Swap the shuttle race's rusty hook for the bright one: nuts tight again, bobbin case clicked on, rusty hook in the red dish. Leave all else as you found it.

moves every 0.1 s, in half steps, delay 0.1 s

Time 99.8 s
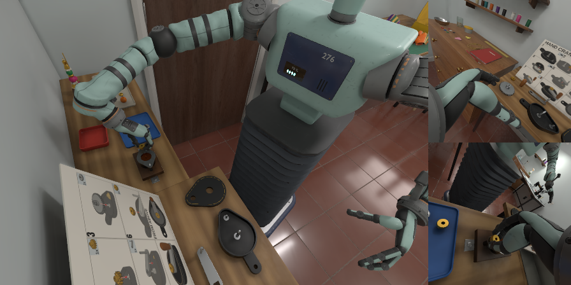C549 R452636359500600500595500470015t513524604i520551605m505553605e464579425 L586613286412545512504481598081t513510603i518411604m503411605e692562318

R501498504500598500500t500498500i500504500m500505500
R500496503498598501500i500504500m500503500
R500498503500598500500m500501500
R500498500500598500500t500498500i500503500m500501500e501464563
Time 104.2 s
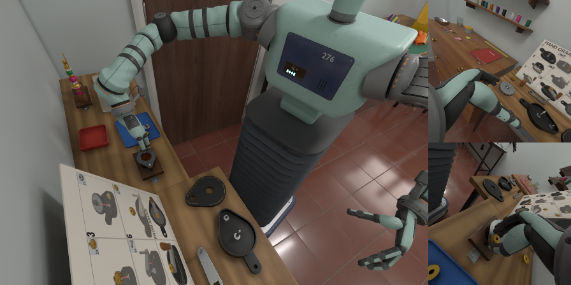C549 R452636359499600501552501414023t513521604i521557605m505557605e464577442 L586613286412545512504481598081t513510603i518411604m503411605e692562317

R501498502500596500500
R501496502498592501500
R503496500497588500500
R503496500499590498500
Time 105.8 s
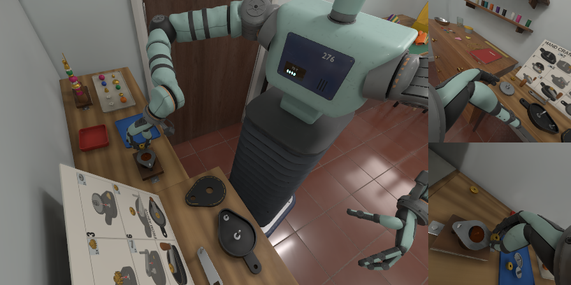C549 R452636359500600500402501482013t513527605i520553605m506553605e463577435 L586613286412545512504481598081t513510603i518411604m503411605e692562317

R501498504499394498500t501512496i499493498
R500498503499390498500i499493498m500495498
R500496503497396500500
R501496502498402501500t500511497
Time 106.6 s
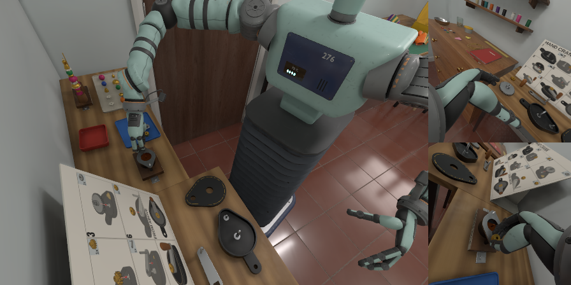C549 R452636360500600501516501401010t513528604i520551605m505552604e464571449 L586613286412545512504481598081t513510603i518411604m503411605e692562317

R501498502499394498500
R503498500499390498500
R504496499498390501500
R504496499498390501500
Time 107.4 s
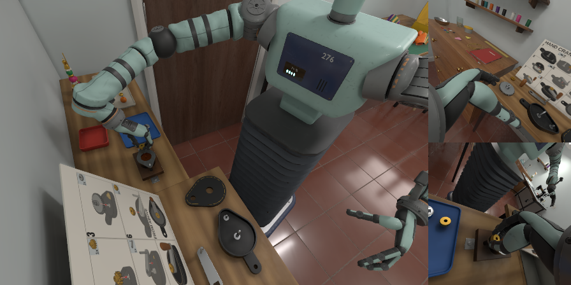C549 R452636359500600499600500491012t514526605i520550605m505551604e465579420 L586613286412545512504481598081t513510603i518411604m503411605e692562317

R502500503503586500500t499499500i500503500m500503500e488498578
R501498502501606502500t500499499i500503500m500504500
R500498503501610502500t501497499i500506500m500505500
R500498503500612500500t501496499
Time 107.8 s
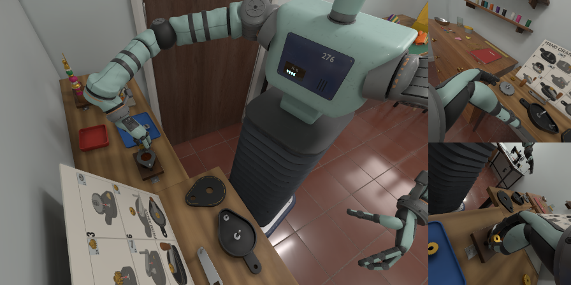C549 R452636359499600501569501428018t513524604i520554605m505555604e464578438 L586613286412545512504482598081t513510603i518411604m503411605e692562318

R500498503498610501500t500497500m500502501e501462576
R502496503498602501500m500501501
R504496502497594500500i500501500
R506498501497586500500e501484517
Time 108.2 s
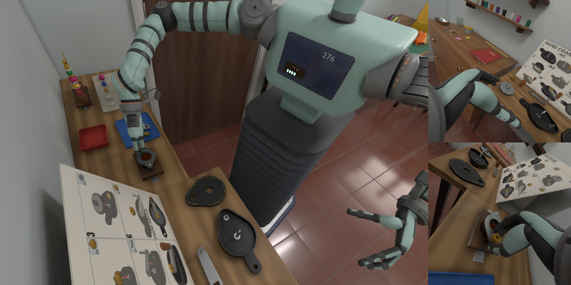C549 R452637360500600502498502400025t513520604i520558605m505558605e464569450 L586613286412545512504481598081t513510603i518411604m503411605e692562317

R504496502497586500500e504518512
R501496502498590501500
R498496501498598501500
R500496500498606501500
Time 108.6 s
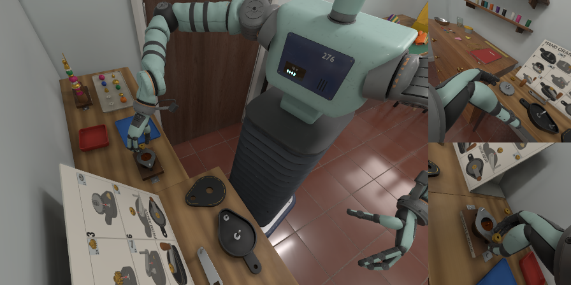C549 R452637360501600501435501424025t513520604i520558605m505558605e464574449 L586613286412545512504482598081t513510603i518411604m503411605e692562317

R500496500500610500500
R500496500501610502500t500503500i500498500m500497500
R501496502501610502500t500505500i500496500m500495500e502518409
R501496502501602502500i500496500
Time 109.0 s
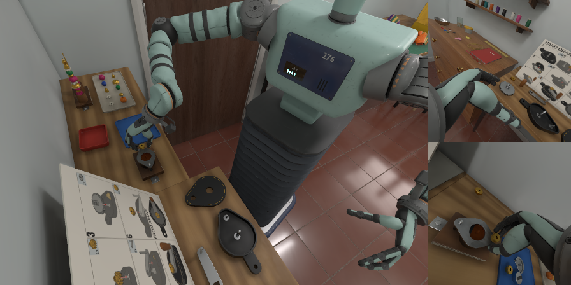C549 R452636359501600499400501498021t513523604i520556605m505556605e464580434 L586613286412545512504481598081t513510603i518411604m503411605e692562317

R501496502504562502500t500504500i500495500m500495500
R502496503503522500500t500504500i500495500m500495500
Rt500504500i500495500m500495500
Rt499500500i500499500m500499500
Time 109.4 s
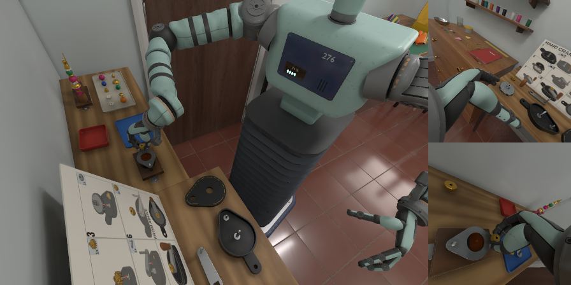C549 R452636359500600500403500526013t513526605i521552606m505551606e464580427 L586613286412545512504481598081t513510603i518411604m503411605e692562317

Rt500504499i499498499m500498499
R501498502t500510497i498495498m500496498
R501498502500474500500t501515494i498493497m500494496
R501498502500432500500t501515495i498492498m500493497
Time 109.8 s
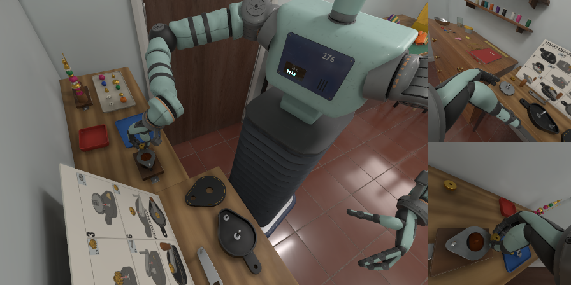C549 R452636359500600500402500518011t513527604i520552605m505550605e464580429 L586613286412545512504481598081t513510603i518411604m503411605e692562317

R500496503500402500500t502515495i499491498m500492497
R500496503500392500500i499491497
R501496502500390500500e500468577
R503496500499392498500t501515495
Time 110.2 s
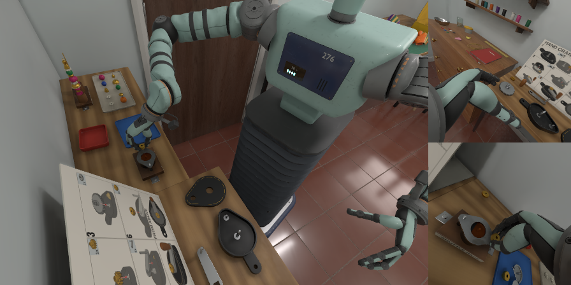C549 R452636360500600501418501443010t513528604i520551605m505550605e464577445 L586613286412545512504482598081t513510603i518411604m503411605e692562317

R503496500499394498500
R504496502499400498500
R504496502499404498500
R501496502499408498500
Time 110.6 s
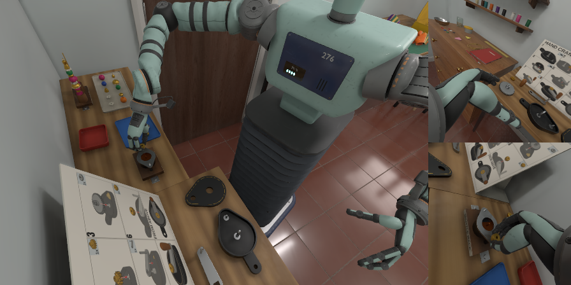C549 R452636360500600502480502402010t512528604i521551605m505551606e464571452 L585613286412545512504481598081t513510603i518411604m503411605e692562317

R501496502499406498500
R501494502499400498500
R504494502497394500500
R504496502497392500500
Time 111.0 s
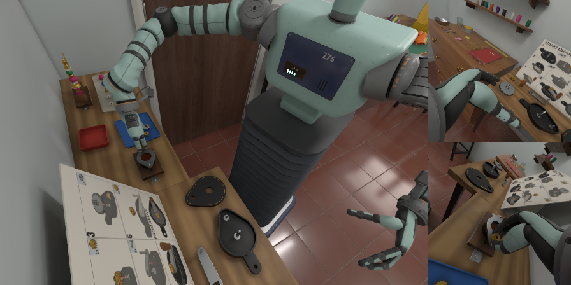C549 R452636359500600500553501415010t512528604i521551605m506550606e464577444 L586613286412545512504481598081t513510603i518411604m503411605e692562317

R504496502500392500500t504514495m499491496
R506496501500392500500
R504496502501396502500
R504494502501432502500
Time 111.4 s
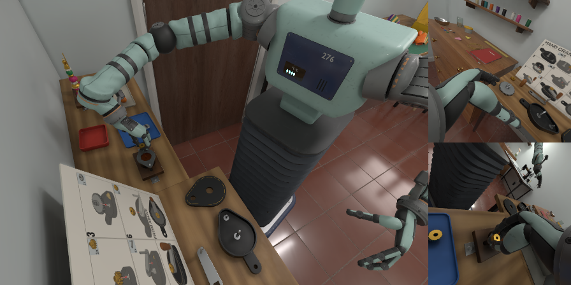C549 R452636359501600499596499471010t512527604i520550605m505549605e464580428 L585613286412545512504481598081t513510603i518411604m503411605e692562317

R505494503501474502500t504516495i498493498m500494497
R504494505
R501494504
R502492503
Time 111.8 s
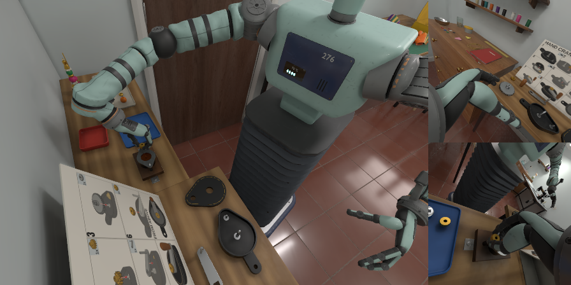C549 R452635359500600499600500492010t514527604i520551605m505548605e465579419 L586613286412545512504481598081t513510603i518411604m503411605e692562318

Rt501516494
R501494502
hold
hold
